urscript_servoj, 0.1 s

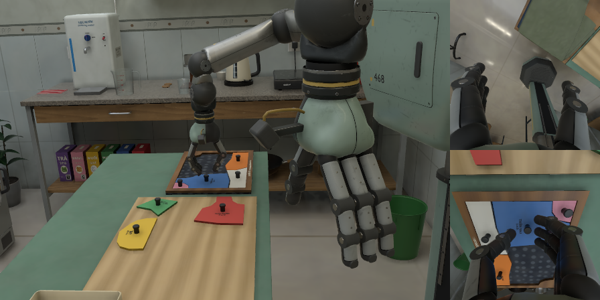R joints 89 87 -107 98 -71 -3 115, 385 -559 62, 0 0 -100, 96 -26 0, 31, tips 0 -25 145, 23 24 147, 0 24 147, -23 24 147. L joints 147 53 -132 126 -78 29 -108, 422 295 316, 0 0 -100, 14 -99 0, 126, tips 0 76 145, 23 -74 147, 0 -74 147, -23 -74 147. Torso joints 739. Base. Camera 650 734 570, -23 -92 -33, -97 26 -4
servoj([1.5543, 1.5262, -1.8758, 1.7122, -1.2462, -0.0487, 2.0155]) # right
rq_move(192) # right
set_thumb([0.000, -0.025, 0.145]) # right
set_index([0.023, 0.024, 0.147]) # right
set_middle([0.000, 0.024, 0.147]) # right
set_ring([-0.023, 0.024, 0.147]) # right
servoj([2.5725, 0.9214, -2.3111, 2.1927, -1.3534, 0.5085, -1.8926]) # left
rq_move(0) # left
set_thumb([0.000, 0.076, 0.145]) # left
set_index([0.023, -0.074, 0.147]) # left
set_middle([0.000, -0.074, 0.147]) # left
set_ring([-0.023, -0.074, 0.147]) # left
set_torso([0.739])
set_base([0.000, 0.000, 0.0000])

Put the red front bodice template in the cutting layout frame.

servoj([1.5695, 1.5220, -1.8383, 1.8238, -1.3060, -0.0680, 1.8912]) # right
rq_move(190) # right
set_thumb([0.000, -0.026, 0.145]) # right
set_index([0.023, 0.025, 0.147]) # right
set_ring([-0.023, 0.025, 0.147]) # right
servoj([2.5719, 0.9211, -2.3114, 2.1915, -1.3531, 0.5083, -1.8933]) # left
set_base([0.000, 0.000, 0.0004])
